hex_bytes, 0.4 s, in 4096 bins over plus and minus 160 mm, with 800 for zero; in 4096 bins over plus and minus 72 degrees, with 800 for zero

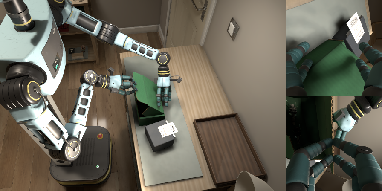R -29 846 649, 89 44 14, 43 -90 6, 0, tips 18 -9 129, 19 4 130, -19 5 130, -19 -9 130. L 127 957 643, 6 75 -65, -29 -61 -73, 88, tips 19 52 132, 19 -52 131, -19 -52 131, -19 51 131. Base. Camera 1086, 1 82 58, 100 -2 0

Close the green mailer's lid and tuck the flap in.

7F76757F96B67FF800FFF8008008008008008008008008008008008007E680A802823838836374800800800800800800800800800800800800800800800
